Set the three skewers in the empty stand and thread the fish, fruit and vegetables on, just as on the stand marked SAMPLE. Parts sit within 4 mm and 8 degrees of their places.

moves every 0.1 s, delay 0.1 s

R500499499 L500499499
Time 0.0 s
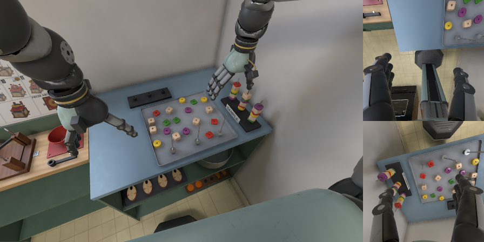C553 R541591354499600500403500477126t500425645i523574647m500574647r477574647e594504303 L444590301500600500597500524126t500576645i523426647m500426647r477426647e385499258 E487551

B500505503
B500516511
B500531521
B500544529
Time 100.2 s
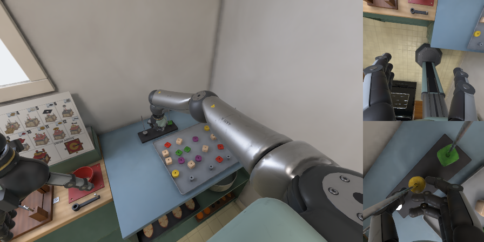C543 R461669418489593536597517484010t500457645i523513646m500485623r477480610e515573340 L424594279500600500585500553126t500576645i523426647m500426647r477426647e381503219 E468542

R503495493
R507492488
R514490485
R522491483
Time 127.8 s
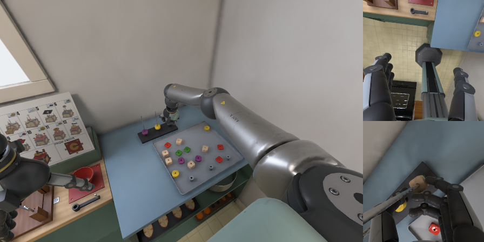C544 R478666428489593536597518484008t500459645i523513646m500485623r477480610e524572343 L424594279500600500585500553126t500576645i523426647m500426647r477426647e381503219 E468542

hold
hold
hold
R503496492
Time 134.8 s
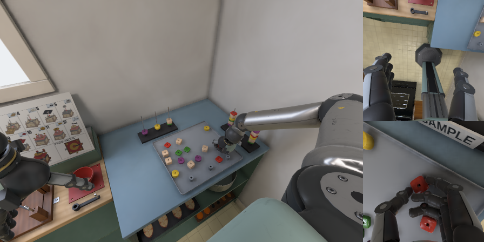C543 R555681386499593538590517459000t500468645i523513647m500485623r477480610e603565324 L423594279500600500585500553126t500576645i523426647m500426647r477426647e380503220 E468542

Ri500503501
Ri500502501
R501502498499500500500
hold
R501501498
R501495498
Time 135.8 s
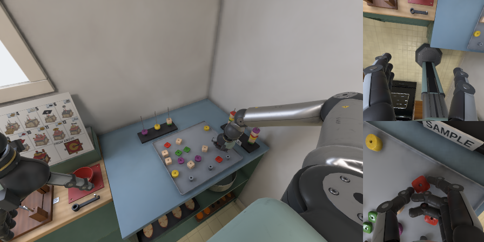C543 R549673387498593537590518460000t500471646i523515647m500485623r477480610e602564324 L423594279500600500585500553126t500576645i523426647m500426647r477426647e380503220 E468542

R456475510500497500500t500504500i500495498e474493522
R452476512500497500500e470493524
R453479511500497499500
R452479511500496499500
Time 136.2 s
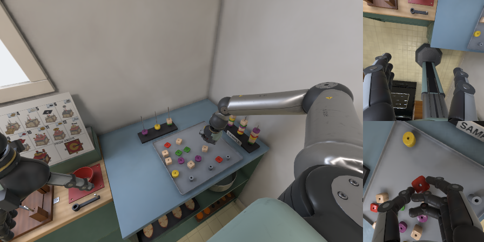C543 R530663392497593537592517464000t500472646i523514647m500485623r477480610e590561333 L423594279500600500585500553126t500576645i523426647m500426647r477426647e380503220 E468542

R452478510500496500500
R453479510500496500500
R452479511500495500500
R451479511500495500500
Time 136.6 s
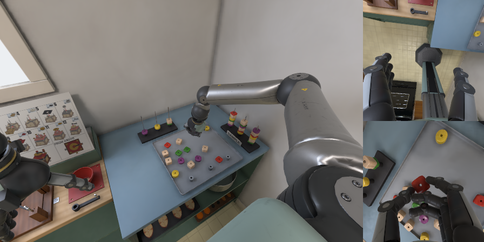C543 R508654397494593537594517471000t500472646i523514647m500485623r477480610e574559341 L423594279500600500585500553126t500576645i523426647m500426647r477426647e380503220 E468542

R452479510500495500500
R452479511501495500500e457491510
R453479511501496500500e455491508
R452479510500496500500e453490505
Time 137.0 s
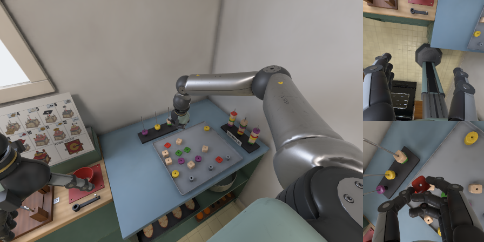C543 R487646403492593536596517477000t500472646i523514647m500485623r477480610e556555346 L423595279500600500585500553126t500576645i523426647m500426647r477426647e381503220 E468542

R453480510500496500500e451493503
R456479510501497500500
R462483508500498500500
R470487506500498501500
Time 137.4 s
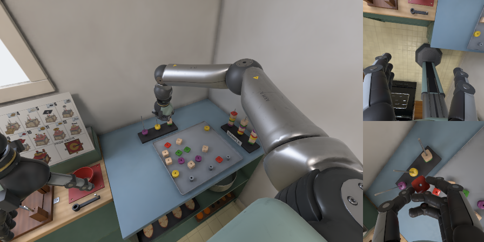C543 R468637407490593536597517482000t500472646i523514647m500485623r477480610e537552346 L423594279500600500585500553126t500576645i523426647m500426647r477426647e381503220 E468542

R479490504
R486492503501499500500
R491494501
R495496500
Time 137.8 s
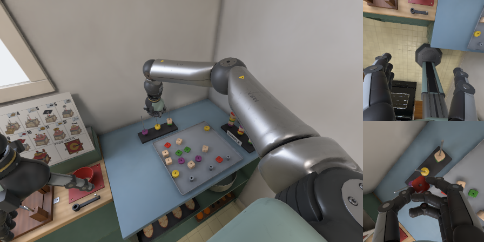C544 R461634409489593536597517484000t500472646i523514647m500485623r477480610e530551345 L424594279500600500585500553126t500576645i523426647m500426647r477426647e381503220 E468542

R496498500
hold
R500499499
hold
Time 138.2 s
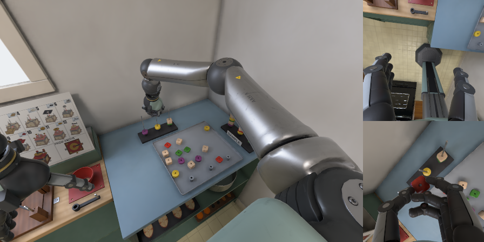C543 R459633410489593536597517484000t500472646i523514647m500485623r477480610e528551344 L424594279500600500585500553126t500576645i523426647m500426647r477426647e381503220 E468542

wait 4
R502499498
hold
hold
hold
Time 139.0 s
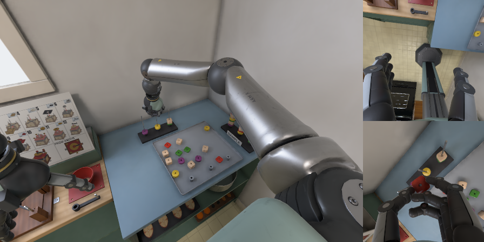C543 R459633409489593536597517484000t500472646i523514647m500485623r477480610e528551344 L424594279500600500585500553126t500576645i523426647m500426647r477426647e381503219 E468542

R501500505
R501500511
R502500515
R502500516
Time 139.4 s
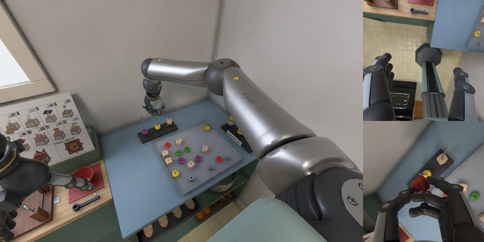C543 R460634414489593536597517484000t500472646i523514647m500485623r477480610e525552344 L423594279500600500585500553126t500576645i523426647m500426647r477426647e381503220 E468542

R501500512
R501500506
R502502501500500500500
R502504499
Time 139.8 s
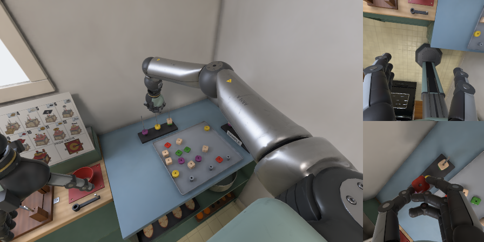C544 R460634418489593536597517484000t500472646i523514647m500485623r477480610e522553343 L424594279500600500585500553126t500576645i523426647m500426647r477426647e381503219 E468542

R501505498
R501505498
R501506499
R501509499
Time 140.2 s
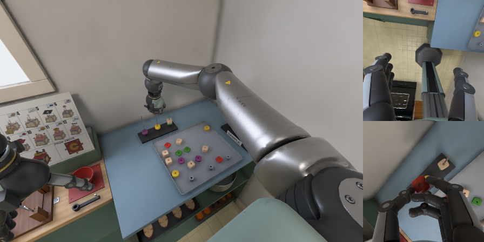C544 R460637418489593536597517484000t500472646i523514647m500485623r477480610e521554343 L424594279500600500585500553126t500576645i523426647m500426647r477426647e381503219 E468542

R501516498
R501523498
R501528498
R501531498
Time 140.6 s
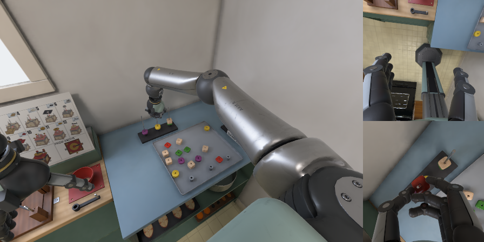C543 R460647418490593536597517484000t500472646i523514647m500485623r477480610e520560343 L424594279500600500585500553126t500576645i523426647m500426647r477426647e381503220 E468542

R501532498
R501531498
R503527498
R503521497
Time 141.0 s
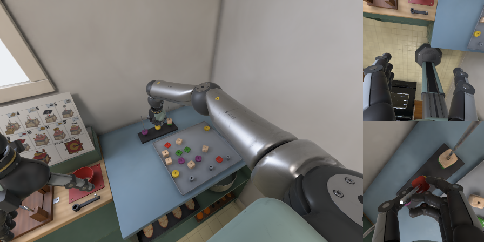C544 R460660418489593536597517484000t500472646i523514647m500485623r477480610e517567341 L424594279500600500585500553126t500576645i523426647m500426647r477426647e381503219 E468542

R504514497
R504508498
hold
Ri500501500
